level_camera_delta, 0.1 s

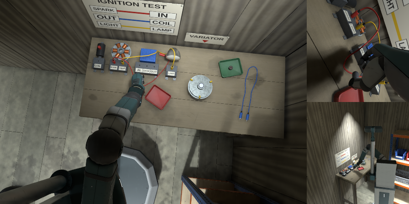R -63 1187 298, 31 95 4, -15 1 99, 12, tips 17 28 107, 17 66 108, 6 44 74. Base. Camera 1222, -1 98 17, 100 1 0

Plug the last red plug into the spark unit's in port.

R500506499501500500499t500500500i500501500m500499499 B500500500
